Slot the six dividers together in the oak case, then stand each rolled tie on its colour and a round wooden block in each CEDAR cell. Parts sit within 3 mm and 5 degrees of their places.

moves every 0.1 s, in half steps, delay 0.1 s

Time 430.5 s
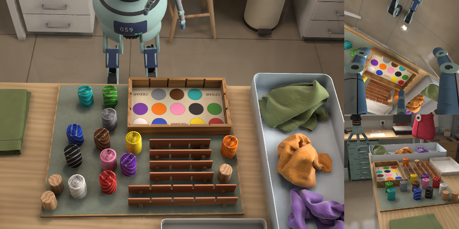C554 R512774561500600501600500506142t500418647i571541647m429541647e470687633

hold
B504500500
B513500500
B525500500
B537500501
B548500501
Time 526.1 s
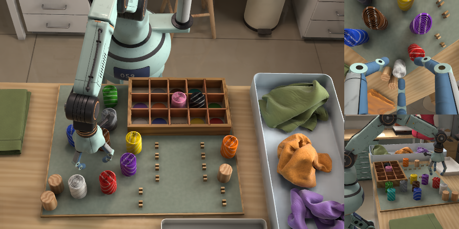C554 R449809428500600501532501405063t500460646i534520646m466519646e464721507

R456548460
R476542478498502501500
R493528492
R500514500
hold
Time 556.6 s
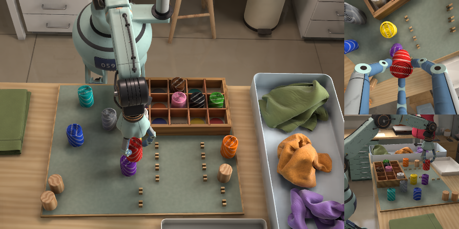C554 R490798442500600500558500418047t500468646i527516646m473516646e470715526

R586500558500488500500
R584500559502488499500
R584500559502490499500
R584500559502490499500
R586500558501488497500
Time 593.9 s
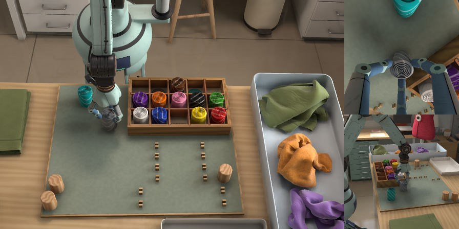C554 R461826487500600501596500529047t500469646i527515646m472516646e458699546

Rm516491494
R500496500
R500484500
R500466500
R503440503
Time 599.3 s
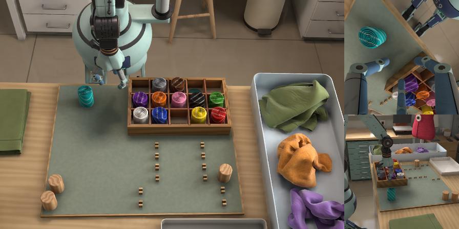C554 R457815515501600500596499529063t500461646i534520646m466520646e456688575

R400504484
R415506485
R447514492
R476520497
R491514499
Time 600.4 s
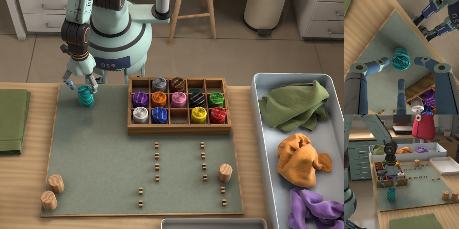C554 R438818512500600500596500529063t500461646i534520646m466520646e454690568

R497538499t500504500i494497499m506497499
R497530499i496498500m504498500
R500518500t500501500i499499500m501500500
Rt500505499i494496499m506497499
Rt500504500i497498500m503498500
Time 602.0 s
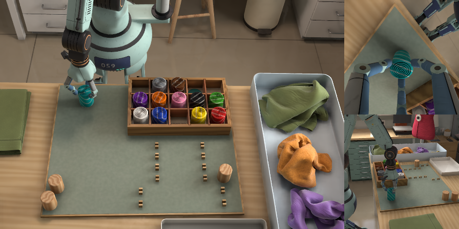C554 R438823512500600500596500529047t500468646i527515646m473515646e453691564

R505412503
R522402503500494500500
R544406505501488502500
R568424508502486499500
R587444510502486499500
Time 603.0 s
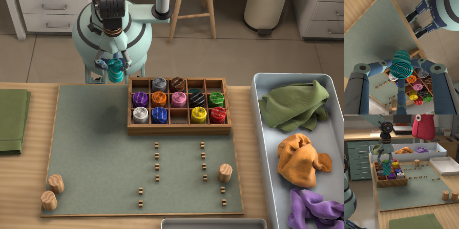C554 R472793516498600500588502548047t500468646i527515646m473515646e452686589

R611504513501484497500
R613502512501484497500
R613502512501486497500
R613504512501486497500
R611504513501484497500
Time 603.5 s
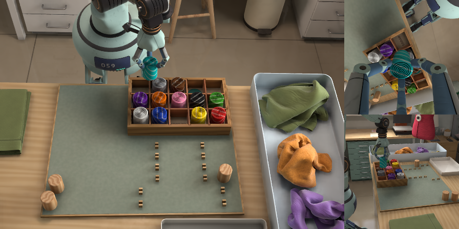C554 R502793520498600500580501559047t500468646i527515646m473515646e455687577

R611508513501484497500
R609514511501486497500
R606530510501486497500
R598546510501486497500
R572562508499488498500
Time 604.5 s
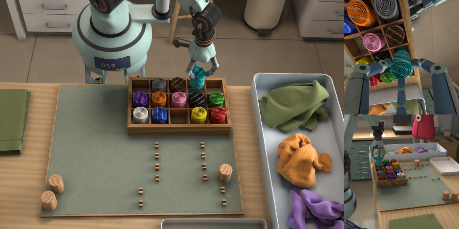C554 R539810524499600500568501573047t500468646i527515646m473515646e479695560

hold
hold
hold
R498520501
R498542501499500498500
R500554500
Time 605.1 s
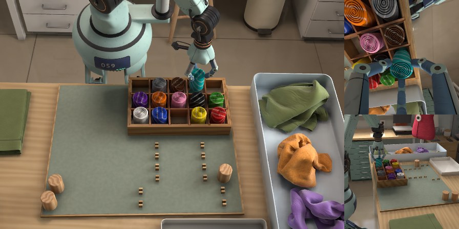C554 R538814524500600500568500573047t500468646i527515646m473515646e481696559

R500556500
R500542500
R500528500t500509497i489494496m511494496
Rt500503499i496498499m504498499
Rt500499500i501501500m499501500
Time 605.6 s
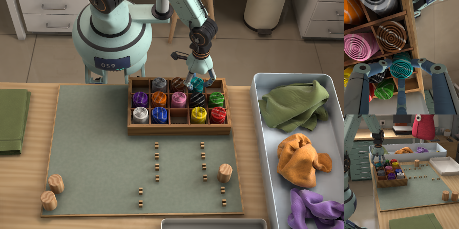C554 R539824524500600500568500573047t500468646i527515646m472516646e486699555

Rt500497500i502501500m498501500
hold
Ri501500500
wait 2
R500482500
R497462497t500501500
R484442488500502500500i501501500
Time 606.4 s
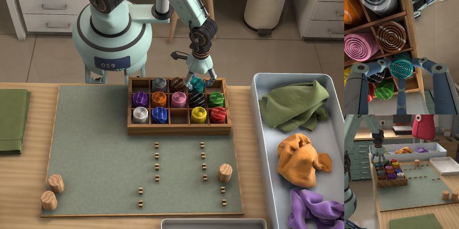C554 R538821524500600500568500573052t500465646i529516646m470517646e483698557

R471430476500506500500t500500501m499500500
R451434459500508500500t500499501i502501501m499501501
R434450444501510502500
R424470432501510502500
R418486428501510502500i500501500
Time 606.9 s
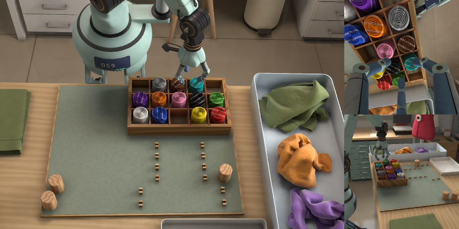C554 R526806513500600500573500569055t500465647i531517647m469518647e471693560

R418494428500510500500
R418498430498510501500
R417500430499512503500
R418502430499512503500
R418502428499510503500
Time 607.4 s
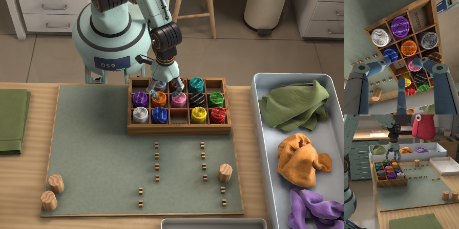C554 R504805494500600501579499561055t500465647i531518647m469518647e466694556

R418502428499510503500
R416502428498510501500
R416500428498510501500
R418500430499512503500
R418500430499512503500
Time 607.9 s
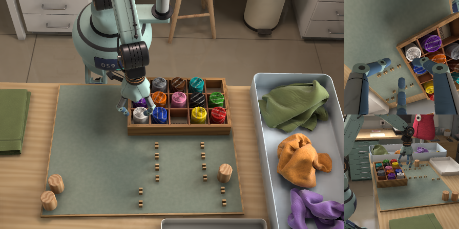C554 R481805474500600500585500553055t500465647i531518647m469518647e462699546

R418500428498510501500
R418502430500510500500
R418502428501510502500
R418500428499510503500
R418500430498512501500
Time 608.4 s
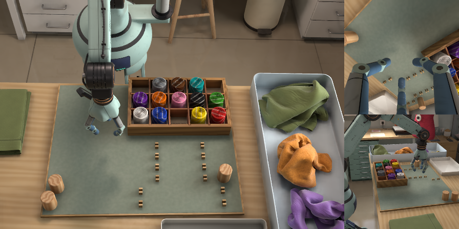C554 R459805454500600501590500544055t500465647i531518647m469518647e456708532

R419500432498512501500
R418502430498510501500
R418504430498510501500
R418514430499510503500
R424524432499510503500
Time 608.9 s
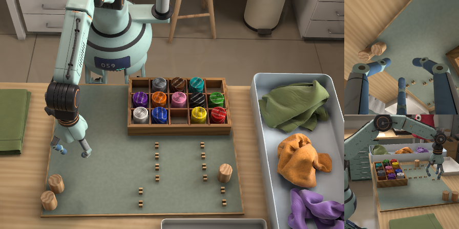C554 R436806435500600500594500535055t500465647i531518647m469518647e446725517

R438542444498508501500
R456556460498506501500
R474548479
R491532492
R500514500
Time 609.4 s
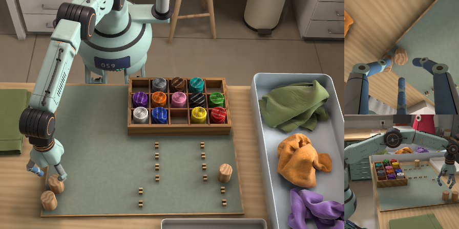C554 R423817424500600500596500529055t500465647i531518647m469518647e440741508

hold
R502500499
hold
hold
hold
R499514498
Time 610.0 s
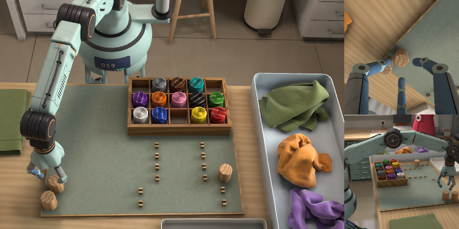C554 R424819424499600500596501529055t500465647i531518647m469518647e440741508

R499530498501500497500
R499538498
R497538499t500501500i499499500m501499500
R500532500t500504499i495497499m505497499
R500524500t500505500i496497500m504497500
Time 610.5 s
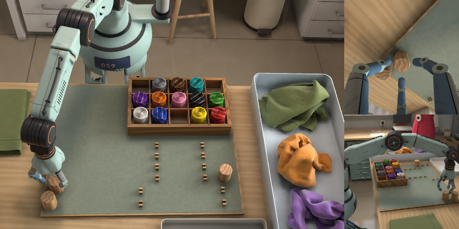C554 R423826423501600501596499529055t500465647i531518647m469518647e440744507

R500514500i496497500m504497500
R500506500t500504500i497498500m504498500
Rt500504500i496498500m504498500
Rt500505500i496498500m504498500
Rt500502499i497498499m504498499
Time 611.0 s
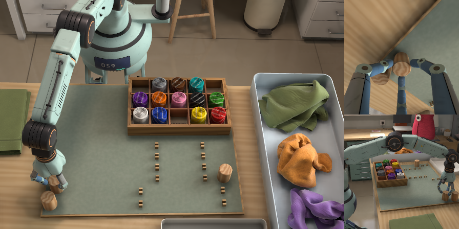C554 R423829423501600500596499529041t500471647i525514647m475514647e440745506

Rt500507497i491494496m510494496
Rt500511495i485491493m516491492
Rt500512495i484491493m516491492
Rm515491493
Rt500511496i485492494
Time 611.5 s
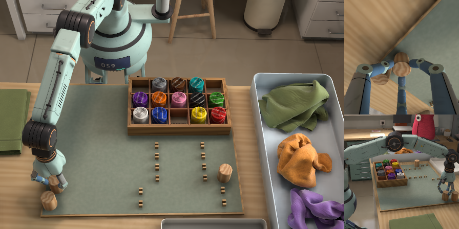C554 R424829423501600500596499529038t500473646i524513646m477514646e440745506

R500498500
R500484500
R501462502
R502436506
R508416512
R520412529
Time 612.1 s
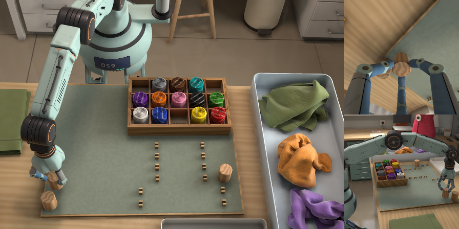C554 R424819424500600500596499529038t500473646i524513646m477514646e440739509

R533420550
R543436568
R551456580
R555476587
R558490589
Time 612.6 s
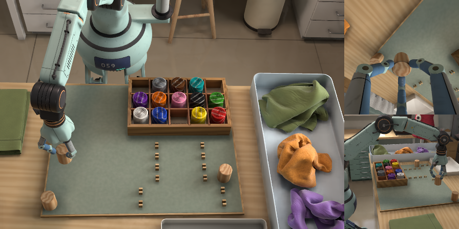C554 R434802441500600500596500529038t500473646i524513646m477514646e448714526

R560496590
R558500589i484493493
R558500589
R559500590
R559500590
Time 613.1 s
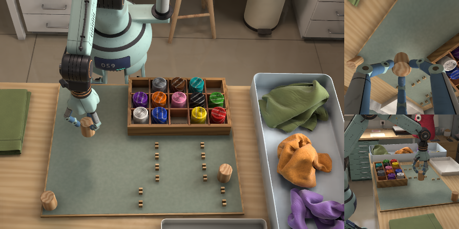C554 R451801465500600500596500529038t500473646i523513646m477513646e455698546

R558500589
R558498589
R559498590
R559500590
R558500589
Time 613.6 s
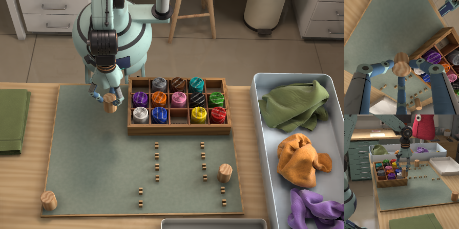C554 R467801490500600500596500529038t500473646i523514646m477513646e457690565

R558500589
R558502589
R560510588
R555522581
R543540562
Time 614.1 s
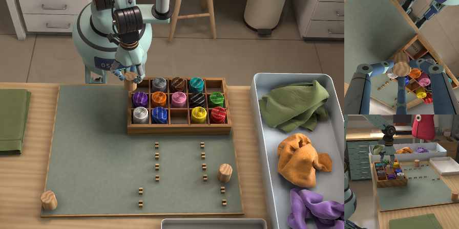C554 R482802515500600499596501529038t500473646i523514646m477513646e455687580

R527550539
R514542518
R506526504
R500512500
hold
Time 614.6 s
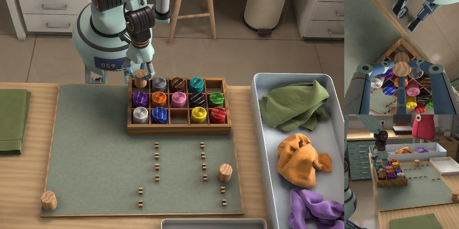C554 R487812522500600500596500530038t500473646i523514646m477513646e456688576

hold
hold
hold
R499522498
R499544498
R499558498
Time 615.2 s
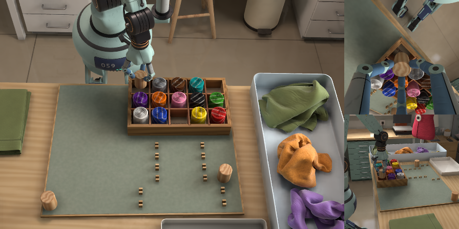C554 R487816522500600500596500530038t500473646i523514646m477513646e458689572

R499558498
R500544500
R500526500t500508498i489494496m511493496
R500512500t500503499i496498499m504498499
Rt500499500i501501500m499501500
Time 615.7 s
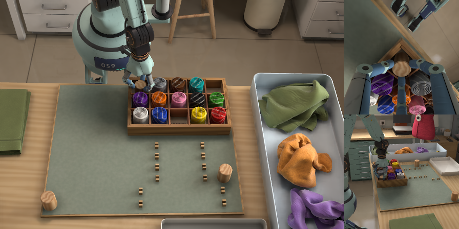C554 R487827522500600500596500529039t500472646i523513646m477513646e463691563

R500502500501500502500t500497500i503502500m497502500
hold
R500500500500500500500
R500500500
Rt500498500
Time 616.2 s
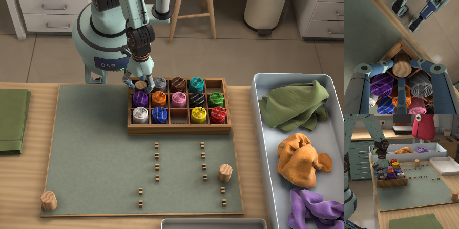C554 R487827522499600501596500529044t500471645i526515646m474515646e463691563

Rt500497500
hold
Rt500497501
R500498500t500497501
R500488500
R498474501t500497501
R498460501t500500501m499500500
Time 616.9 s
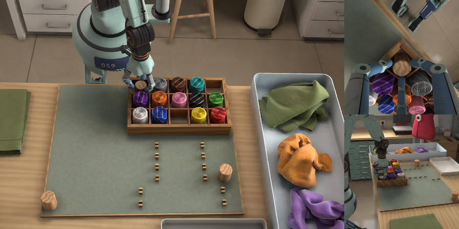C554 R487824522499600500596500529047t500467646i526515646m473515646e461690565

R500450500i501501500m499501500
R502454499i502501501m498501500
R500466500t500499500
R500482500t500499500
hold
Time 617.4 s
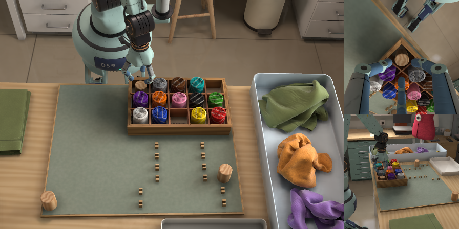C554 R487814522500600500596500529049t500467647i528516646m472516646e457688574

hold
B501501500
Rm500500501 B510503500
B524506500
B537508500
B542510500
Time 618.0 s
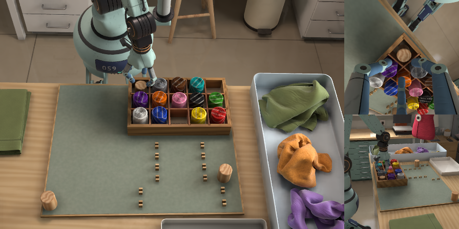C554 R490814513500600500596500529050t500467647i528516647m471517647e460688565

B537509500
B523505500
hold
hold
hold
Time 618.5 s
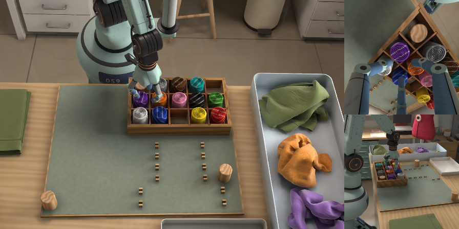C554 R493814502500600501596500529050t500467647i528516647m471516647e463688554

hold
hold
hold
hold
R489488487500502500500t500497500i503502500m497502500
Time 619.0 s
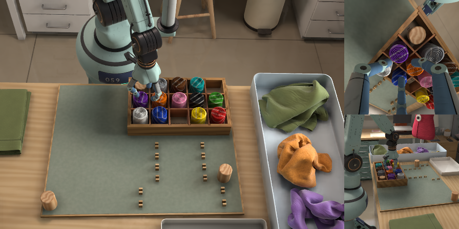C554 R493814503499600500596500529050t500467647i528516647m471516647e463688555

R476480470500504500500
R458486446500508500500
R443494426500514500500
R435500416500518500500
R433502415499520503500
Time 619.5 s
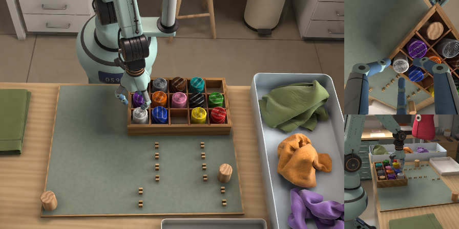C554 R481811487500600501598499520056t500464647i531518647m469518647e464690549

R433502415499520503500
R433500415498518501500
R433500415498518501500
R433500415499520503500
R433500415499520503500
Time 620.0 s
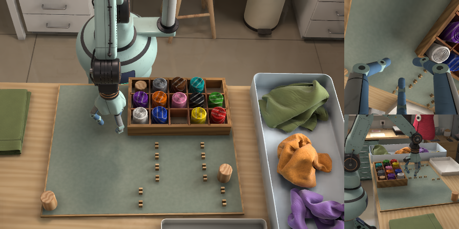C554 R463812464500600501600500502056t500464647i531518647m469518647e462695533

R433502415498520501500
R433502415498520501500
R435500416498518501500
R435500416498518501500
R433500416498520501500
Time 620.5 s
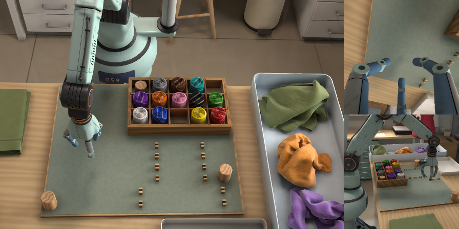C554 R444812441500600501599500483056t500464647i531518647m469518647e455706515

R433502416499520503500
R435502416499518503500
R435502416498518501500
R435502416498518501500
R440514425498516501500
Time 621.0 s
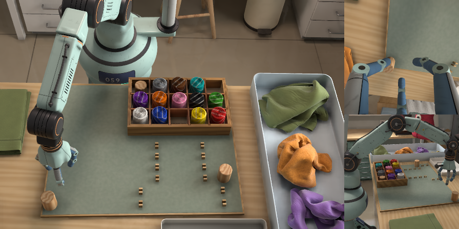C554 R427812418500600501594500466056t500464647i531518647m469518647e446725498

R453526438498512501500
R471528463
R489524485
R499514498
hold
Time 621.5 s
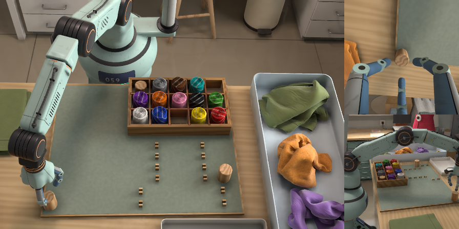C554 R420819409500600501592500461056t500464647i531518647m469518647e442738491

hold
hold
hold
R499514498
R501528497
R501536497
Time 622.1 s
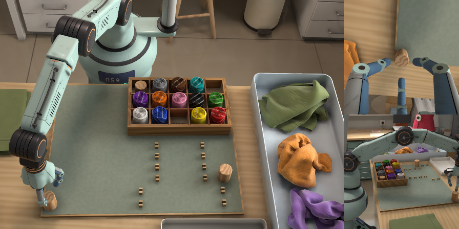C554 R420821409500600500592500461056t500464647i531518647m469518647e442739491

R500536500t500501500i499499500m502499499
R500532500t500504499i495497499m506496498
R500522500t500505500i496498500m505497500
R500514500t500505500i496498500
Rt500504501i497498501m503498501
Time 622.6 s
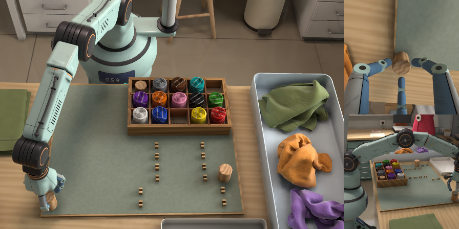C554 R420829409500600500592500461048t500468646i528516646m473516646e441742489

Rt500505500i496498500m504498500
Rt500505500i496497500m504497500
Rt500503499i496498499m504498499
Rt500507497i491494496m510494496
Rt500512495i485491493m516491493
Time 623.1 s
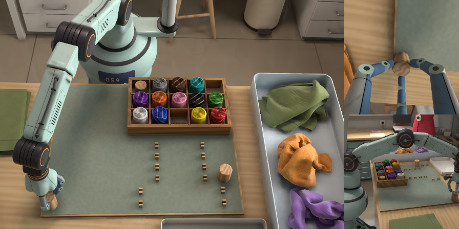C554 R420829409500600500592500461040t500472647i525514647m476514647e441742489

Rt500512495i485491493m516491493
Rt500512495i485491493
Rm516491493
R500498500
R500482500m516490493
R501460502
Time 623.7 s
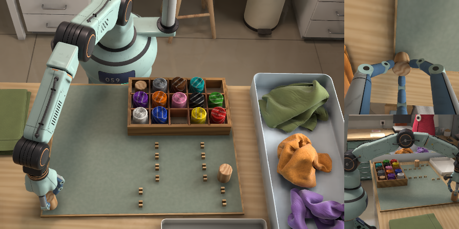C554 R420829409500600500592500461038t500473646i524514646m477514646e441741490

R506434504
R514414510
R531412524
R548420537
R564438549
